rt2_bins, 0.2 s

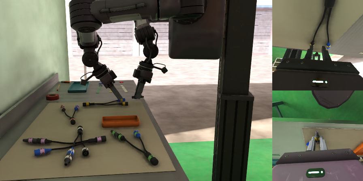R 289 -94 860, 26 13 -96, -45 89 0, 15. L 367 -54 863, -50 -26 -83, 45 -89 0, 29. Base. Camera 39 1026 1136, 22 -95 -22, -97 -22 0

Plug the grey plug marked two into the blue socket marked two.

0 130 117 128 128 128 138 255 137 122 129 129 127 137 188 128 128 128
